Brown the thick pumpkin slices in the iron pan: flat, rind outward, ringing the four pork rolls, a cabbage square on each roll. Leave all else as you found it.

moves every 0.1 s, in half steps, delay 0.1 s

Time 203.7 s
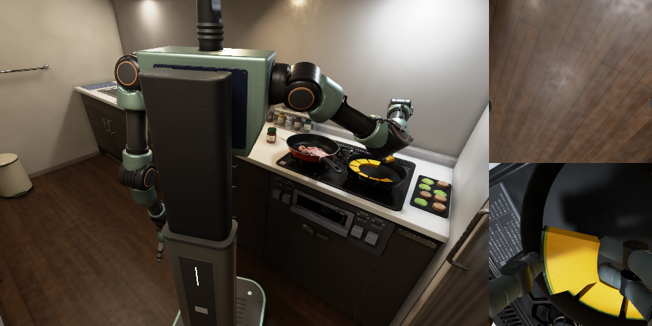C531 R665631486517598510416520449043t500470646i512530647m488530647e609579415 L408750457493599512474510404126t500575645i512426647m488426647e412618422

hold
hold
R497496497
hold
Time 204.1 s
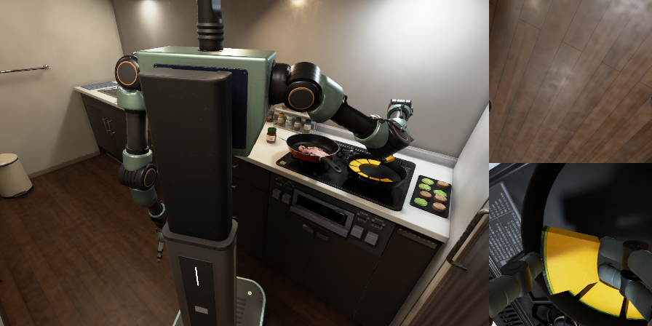C531 R665631486517598510416520449043t500470646i512530647m488530647e610579415 L408750457493599512474510404126t500575645i512426647m488426647e412618422

hold
hold
hold
hold
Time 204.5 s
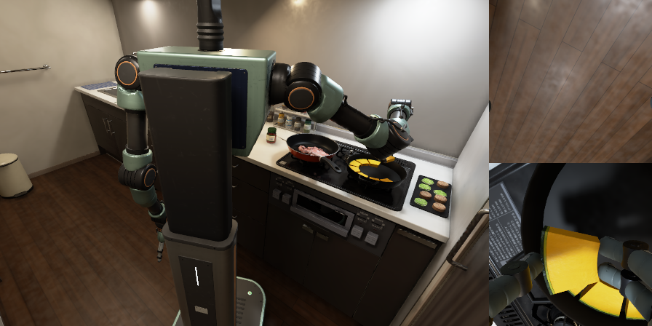C531 R665631486517598510416520449043t500470646i512530647m488530647e610578415 L408750457493599512474509404126t500575645i512426647m488426647e412618422

R501510499500502500500
R506524500
R504532501501502501500
R504534501
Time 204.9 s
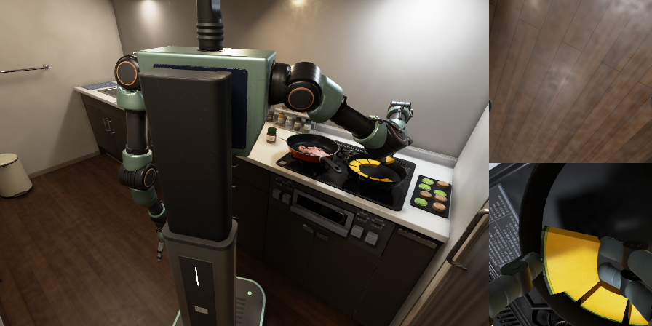C531 R666634486517598510416520450043t500470646i512530647m488530647e609580417 L408750457493599512474510404126t500575645i512426647m488426647e412618422

R503534500501502499500
R499530499
R497522497
R497512497t500505499i500497500m500497500
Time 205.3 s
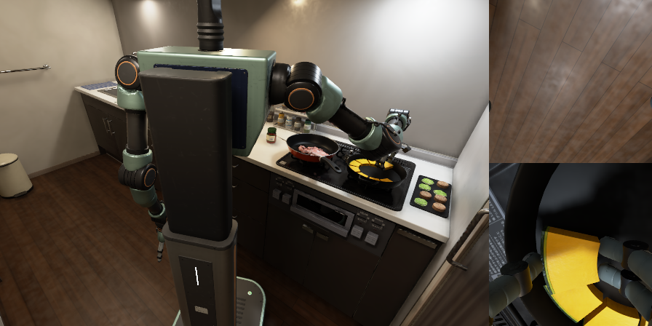C531 R667642487517598511415520451043t500470646i512530647m488530647e607583419 L408750457493599512474510404126t500575645i512426647m488426647e412618422

Rt500502500i500499500m500499500
Rt500499500i500501500m500501500
Rt500498500i500502500m500502500
Rt500497500i500503500m500503500
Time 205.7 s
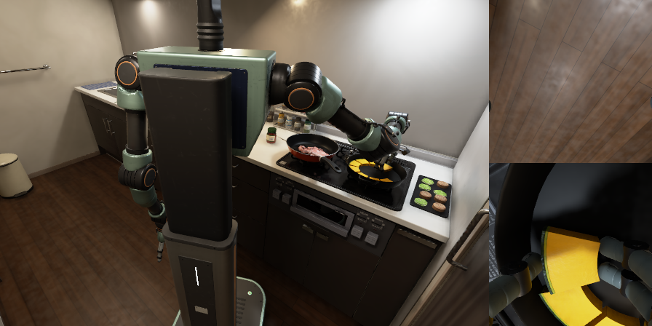C531 R667644487517598511415520451044t500469646i512530647m488531647e606583419 L408750457493599512474510404126t500575645i512426647m488426647e412618422

hold
Rm500501500
hold
R499496499
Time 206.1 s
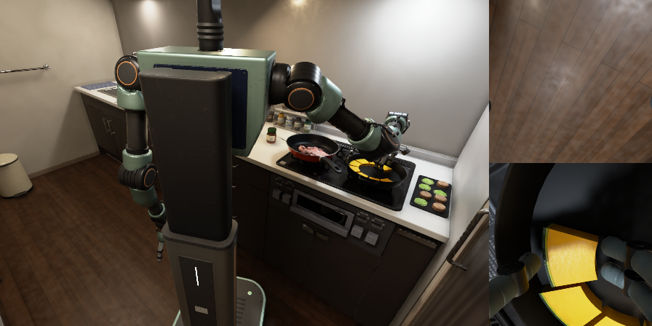C531 R667644487517598511415520451049t500467646i512533647m488533647e606583419 L408750457493599512474510404126t500575645i512426647m488426647e412618422

R500494500503500492500
R501490501509500483500t500501500i500499500m500499500
R500492503509500486500t500505499i500497499m500497499
R500494503506500492500t500506499i500496499m500496499
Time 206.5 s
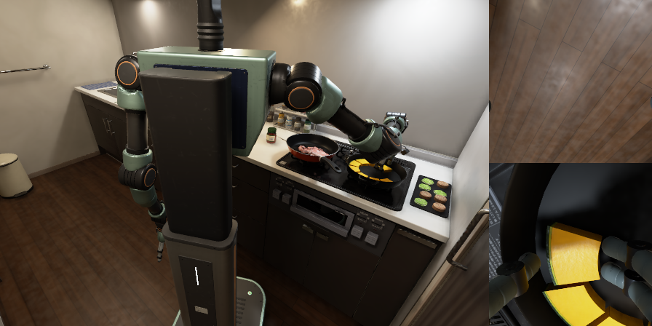C531 R668643487523596513416526452049t500467646i512533647m488533647e607583415 L408750457493599512474509404126t500575645i512426647m488426647e412618422

R499498507504500496500t500507498i500495499m500495499
R500498508t500503500i500496500m500496500
R499500507i500496501m500496501
R499498504t500501500i500499500m500499500
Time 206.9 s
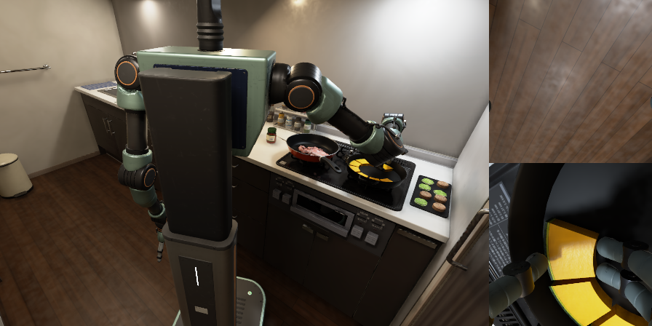C531 R668643489527595516418531453038t500473644i512528646m488528646e606584414 L408750457493599512474510404126t500575645i512426647m488426647e412618422

Rt500500501i500498500m500498500
Rt500502500
R497498497t500499500i500501500m500501500
Ri500499500m500499500
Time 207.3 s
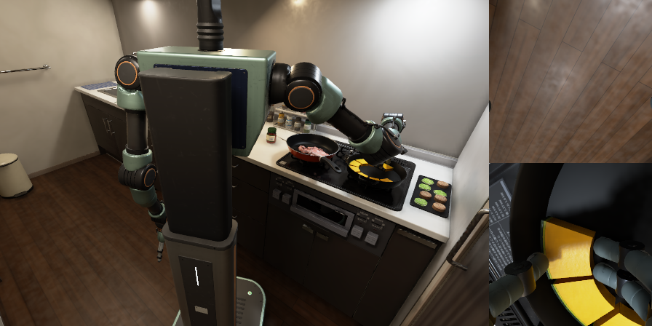C531 R668643489527595516418531453035t500474645i512526646m488526646e606584415 L408750457493599512474510404126t500575645i512426647m488426647e412618422

Rt500499500
Rm500499500
hold
hold
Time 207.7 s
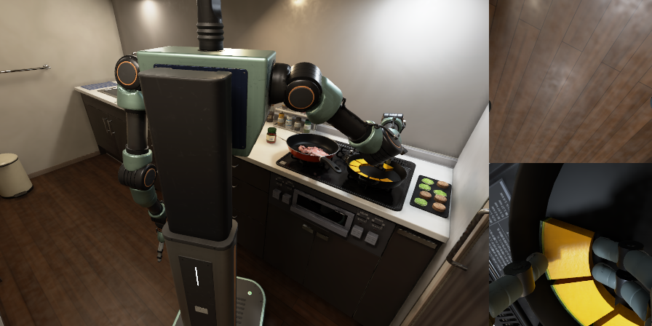C531 R668644489527595516418531453035t500473645i512526646m488525646e606584415 L408750457493599512474509404126t500575645i512426647m488426647e412618422

hold
hold
R496488499499500499500
R494478497
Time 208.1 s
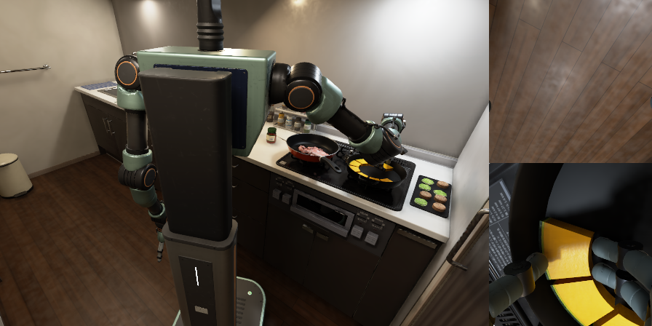C531 R668644489527595516418531453035t500473645i512525646m488525646e606584415 L408750457493599512474510404126t500575645i512426647m488426647e412618422

R493464496
R496450496500504500500t500497500i500503500m500503500
R507450496500522506500
R516454499501542513500t500496500i500505500m500505500
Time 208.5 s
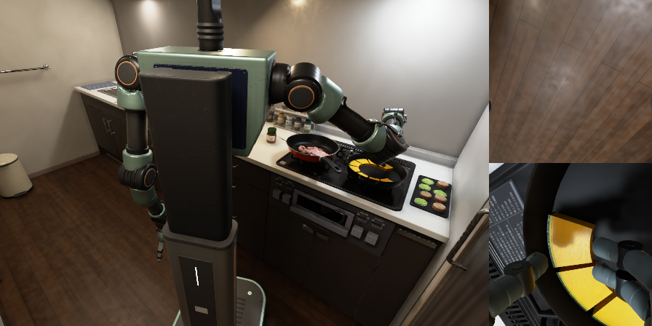C531 R668637489527595515417531454036t500473645i512526646m488526646e608581413 L408750457493599512474510404126t500575645i512426647m488426647e412618422

R508456503503560520500t500496500i500505500m500505500
R499454504505570523500t500496500i500505500m500505500
R484454507504572521500t500495500i500504500m500504500
R473454510503574523500i500503500
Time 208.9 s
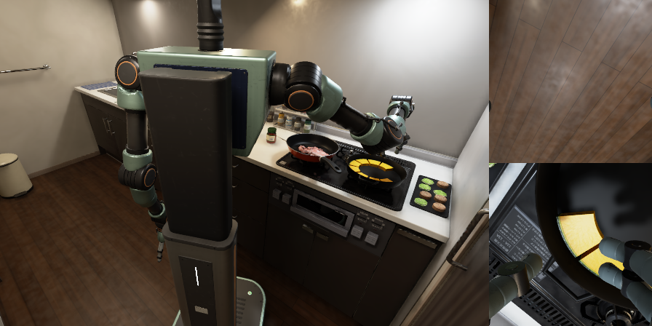C531 R670627489519598508402519492047t500468645i512531646m488531646e609578423 L408750457493599512474509404126t500575645i512426647m488426647e412618422

R460456514503576520500
R453460515501574518500
R446466516501570516500
R442474515500568511500
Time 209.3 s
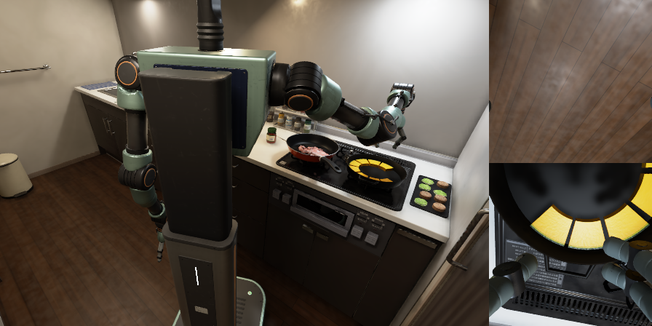C531 R662618492506600503412504547052t500464645i512534646m488533646e608576431 L408750457493599512474510404126t500575645i512426647m488426647e412618422

R438484514501566507500
R439492509501558504500
R452498502500542503500
R467498501500528503500
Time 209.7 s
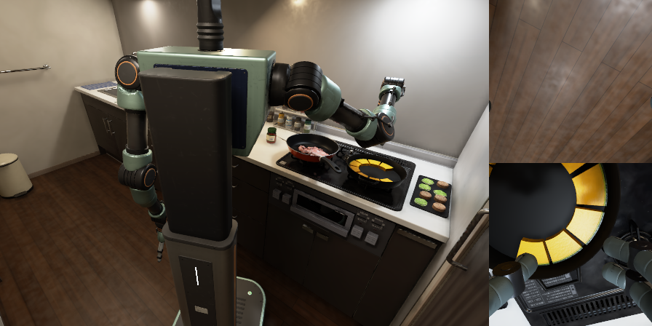C531 R649615495501600502444499583052t500464645i512534646m488534646e607578430 L408750457493599512474510404126t500575645i512426647m488426647e412618422

R483498500500514503500
hold
hold
hold
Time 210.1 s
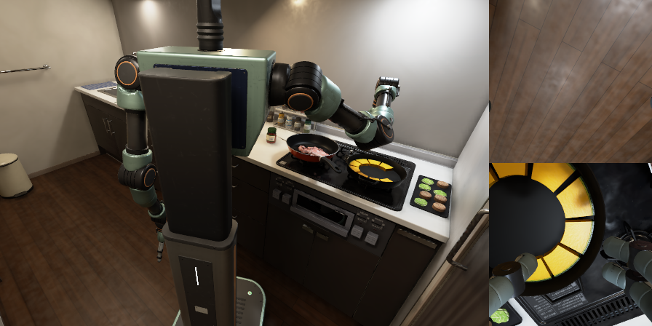C531 R645615496500600501455499589052t500464645i512534646m488534646e606580429 L408750457493599512474510404126t500575645i512426647m488426647e412618422

hold
hold
B502502501
B506504502
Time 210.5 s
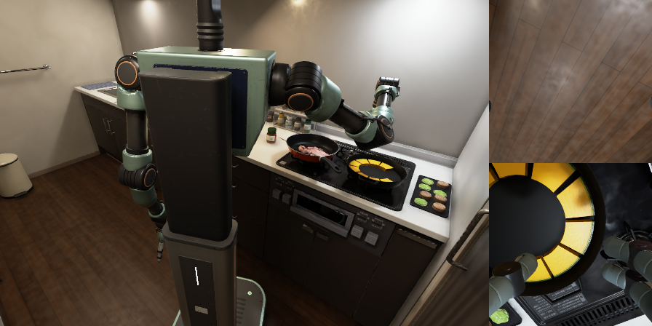C531 R645615496500600501455499589052t500464645i512534646m488534646e606579429 L408750457493599512474510404126t500575645i512426647m488426647e412618422

B510507504
B514511506
B517514508
B521517510
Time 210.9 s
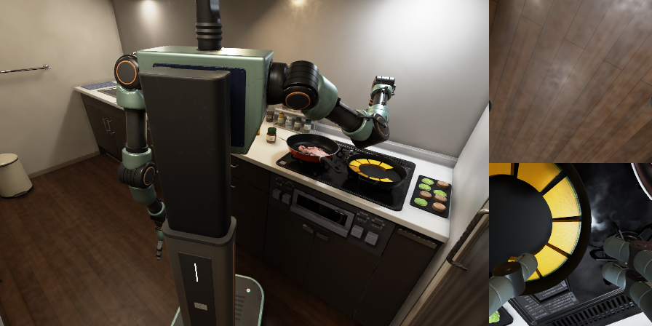C531 R642615502499600502454498589052t500464645i512534646m488534646e604579435 L406750461493599512475510404126t500575645i512426647m488426647e410618426

B524519512
R497498500 B528522513
B532525515
B534527516
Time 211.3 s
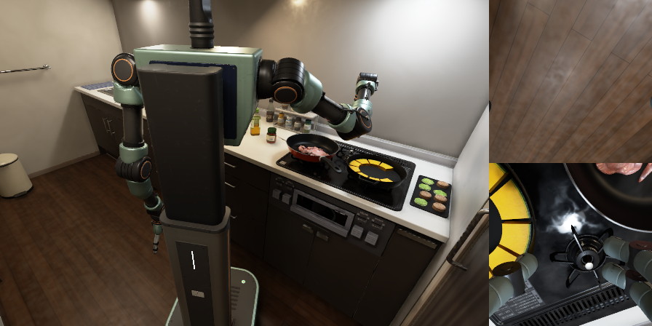C531 R632615520499600501451498587052t500464645i512534646m488534646e597580452 L398750470492599512479510403126t500575645i512426647m488426647e403618435

B537529517
B541532519
B543534520
B545536521
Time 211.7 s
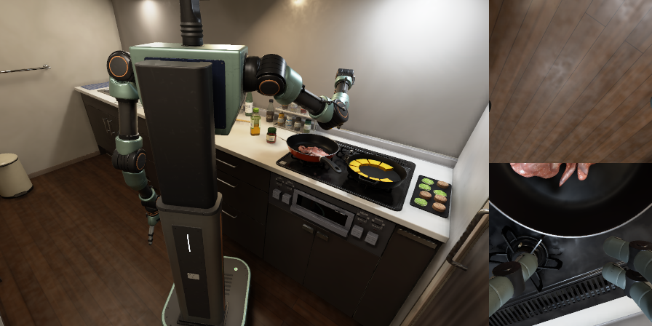C531 R617615547499600501446499584052t500464645i512534646m488534646e585580477 L385750485492599511484510402126t500575645i512426647m488426647e393618450

B547538523
B550541524
B552542524
B554544525
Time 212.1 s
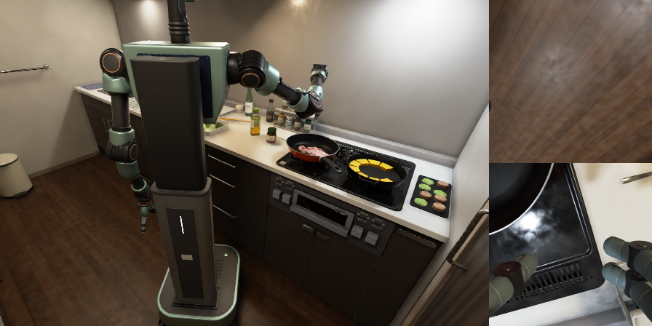C531 R595615580499600501441499580052t500464645i512534646m488534646e568580508 L368750502491599510491510401126t500575645i512426647m488426647e378618468

B554543525
B557545527
B557546527
B556546527
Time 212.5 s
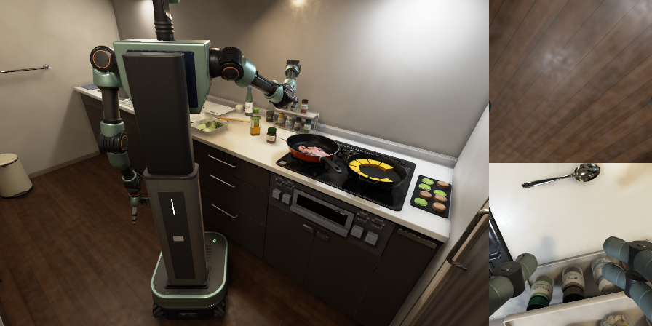C531 R567615616499600501434499575053t500464645i512534646m488534646e545580543 L347750521490599510499510400126t500575645i512426647m488426647e359618488

B557547527
B557546527
B558547527
B556545526
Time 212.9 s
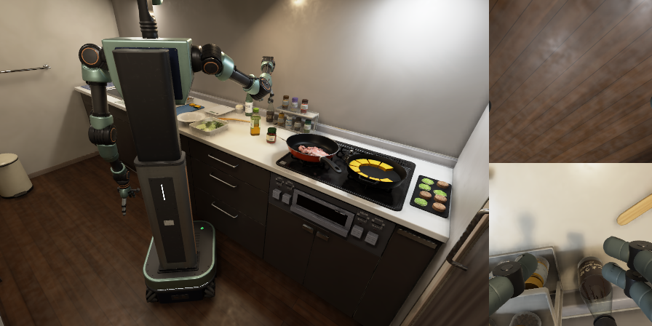C531 R534615652499600501428499570053t500464645i512534646m488534646e519579577 L322750539489599509507510401126t500575645i512426647m488426647e338618506

B557546527
B555544526
B553543525
B553543525
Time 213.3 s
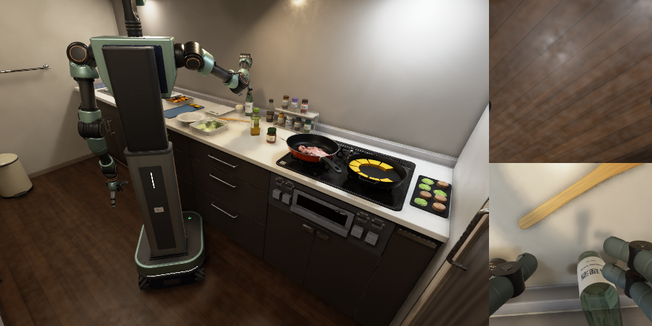C531 R499615684499600501423499564053t500464645i512534646m488534646e491580608 L298750554489599508515509402126t500575645i512426647m488426647e316618523

B549540524
B549539524
B547537522
B544535520
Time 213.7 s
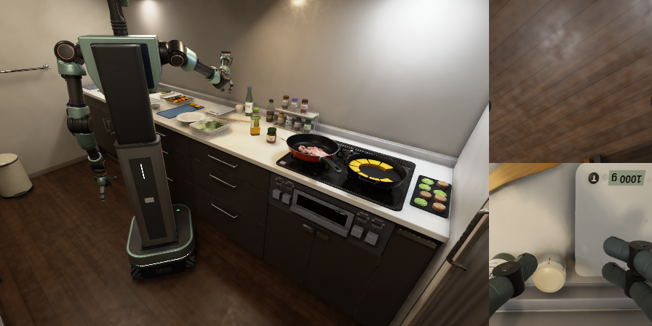C531 R465615711499600501418499558053t500464645i512534646m488534646e462579634 L274750566488599507522510403126t500575645i512426647m488426647e294618536

B541533519
B539531518
B535528517
B532526515
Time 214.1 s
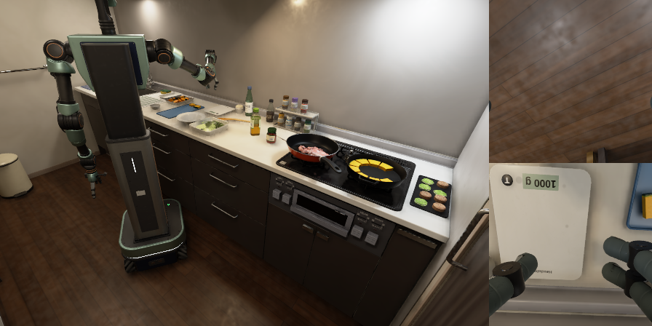C531 R436615731499600501415499553053t500464645i512534646m488534646e438579654 L254750575488599506528509405126t500575645i512426647m488426647e276618546

B530524514
B526520512
B523517511
B519515509
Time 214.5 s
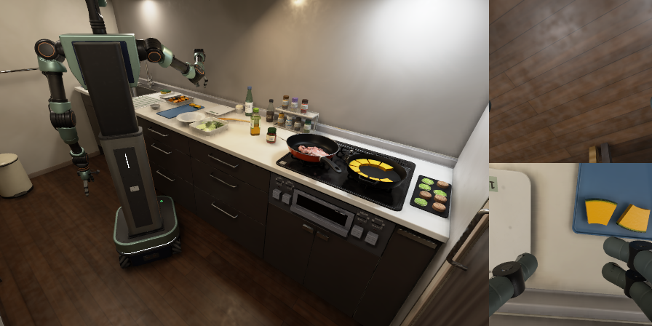C531 R414615744499600501413499549053t500464645i512534646m488534646e420579667 L239750580488599506532509406126t500575645i512426647m488426647e263618553

B515512507
B511508505
B508506503
hold
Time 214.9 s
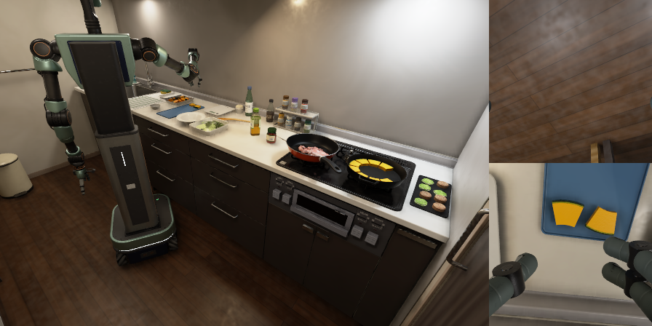C531 R403615751499600501412499547053t500464645i512534646m488534646e410579674 L232750583488599505535509407126t500575645i512426647m488426647e256618556

hold
hold
hold
hold
